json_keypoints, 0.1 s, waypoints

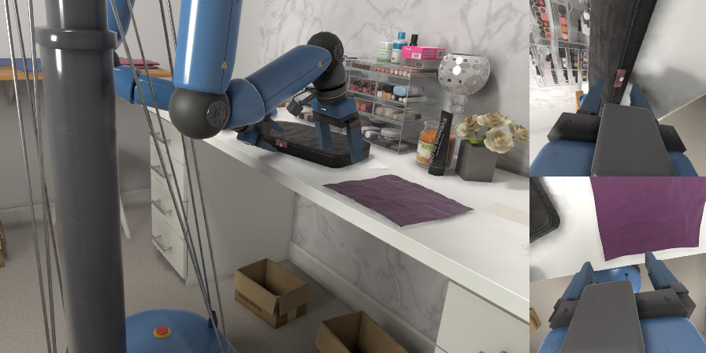R 392 -161 853, 33 0 -94, 0 -100 0, 94. L 423 154 797, 85 24 -47, -44 -16 -88, 50. Base. Camera -298 -920 1126, 52 79 -32, 85 -53 6
{"right": {"points": [352.1, -161.1, 966.2, 392.0, -103.7, 853.2, 392.0, -217.7, 852.9]}, "left": {"points": [320.5, 125.2, 853.4, 407.4, 148.2, 766.6, 438.1, 159.2, 828.4]}, "base": [0.0, 0.0, 0.000]}

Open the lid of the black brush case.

{"right": {"points": [352.5, -167.1, 965.8, 394.3, -110.0, 853.4, 394.1, -224.0, 853.2]}, "left": {"points": [324.6, 122.3, 845.1, 414.8, 144.3, 761.4, 444.3, 151.8, 824.2]}, "base": [0.1, -0.3, -0.001]}
